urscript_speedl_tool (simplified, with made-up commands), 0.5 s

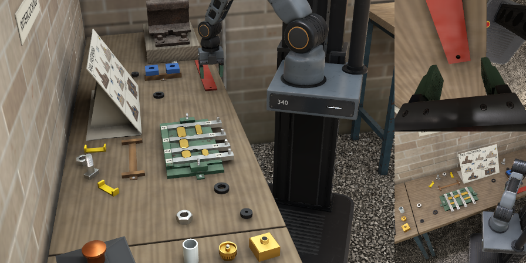R 21 806 1907, 0 100 0, 99 0 12, 66. Base. Camera 874, -2 49 87, 100 4 0

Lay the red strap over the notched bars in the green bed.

speedl(in_tool([0.236, -0.009, 0.016, -0.01, 0.00, -0.02]), a=5)
rq_move(82)
set_base([0.000, 0.000, 0.000])
